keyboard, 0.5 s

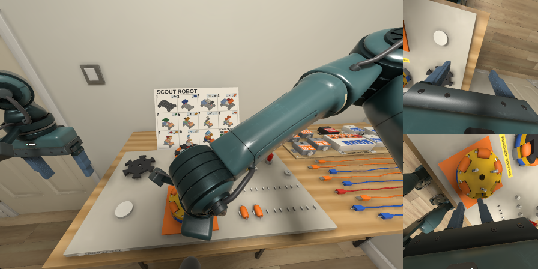R 1 326 176, 1 95 32, 16 -31 94, 32. L -346 268 244, 0 100 0, -100 0 -7, 90. Base. Head -4 32. Camera 425, 0 53 85, 100 0 0

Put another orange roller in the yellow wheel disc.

R> d106 f20 w24 k10 e48 j8
